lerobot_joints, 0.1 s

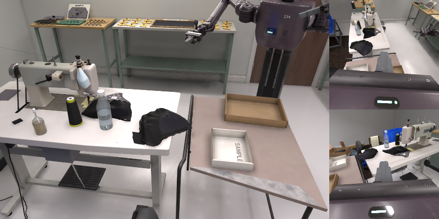R joints 70 138 -117 127 31 17 -104, 351 -511 1007, 99 1 -13, 1 -100 0, 0. L joints 120 46 -88 64 -68 60 -119, 594 165 1301, 17 -89 -42, -98 -18 0, 0. Torso joints 677. Base. Camera 1799 303 1528, -69 -48 -54, -56 83 0
{"right_j1.pos": 70.1, "right_j2.pos": 138.4, "right_j3.pos": -117.4, "right_j4.pos": 127.4, "right_j5.pos": 30.7, "right_j6.pos": 17.4, "right_j7.pos": -103.7, "right_grip.pos": 0, "left_j1.pos": 120.2, "left_j2.pos": 46.0, "left_j3.pos": -88.4, "left_j4.pos": 63.7, "left_j5.pos": -67.7, "left_j6.pos": 59.7, "left_j7.pos": -119.5, "left_grip.pos": 0, "t1.pos": 677.1, "forward.pos": 0.0, "left.pos": 0.0, "turn_left.pos": 0.0}

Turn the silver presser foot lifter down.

{"right_j1.pos": 70.1, "right_j2.pos": 138.2, "right_j3.pos": -117.5, "right_j4.pos": 127.2, "right_j5.pos": 30.7, "right_j6.pos": 17.4, "right_j7.pos": -103.7, "right_grip.pos": 0, "left_j1.pos": 120.2, "left_j2.pos": 45.9, "left_j3.pos": -88.4, "left_j4.pos": 63.6, "left_j5.pos": -67.7, "left_j6.pos": 59.7, "left_j7.pos": -119.4, "left_grip.pos": 0, "t1.pos": 677.1, "forward.pos": 9.2, "left.pos": -26.0, "turn_left.pos": 0.4}
